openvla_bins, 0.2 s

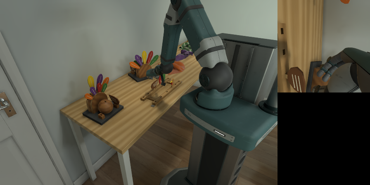R 109 -105 1157, 30 21 93, -92 -18 34, 19, tips 16 30 124, 24 64 125, 6 64 125. Base. Camera 653, -7 -85 -52

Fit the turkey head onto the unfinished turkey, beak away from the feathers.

128 128 128 128 128 128 52 128 128 128 128 128 128 128 128 128 117 129 106
